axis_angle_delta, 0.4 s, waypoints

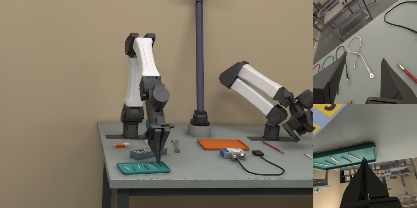R 446 -253 28, 64 8 -77, -12 99 0, 2. L 279 318 102, 91 -16 -38, -37 -68 -63, 75. Camera 2041 -552 523, -97 17 -19, 16 98 6

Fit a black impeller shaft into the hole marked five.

right position: 0.4 0.0 1.2; rotation: 0.12 -0.99 0.00 1.0; gripper: 0.0
